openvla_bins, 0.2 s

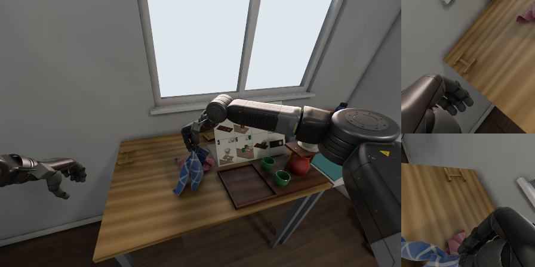R -37 60 598, -1 84 55, -82 -32 47, 0, tips 14 40 124, 20 50 126, 5 50 125, -12 48 122, -28 49 110. L -396 165 465, -1 84 55, -6 55 -83, 44, tips 15 -17 124, 21 -77 126, 4 -76 126, -12 -77 122, -27 -79 109. Base. Camera 1352, 1 -83 -55

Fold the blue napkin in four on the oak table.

153 120 142 129 151 143 0 128 128 128 128 128 128 128 128 128 128 128 128 128 128 128 128 128 128 128 128 128 118 128 128 128 128 128 128 128 128 128 128 128 128 128 128 128 128 128 128
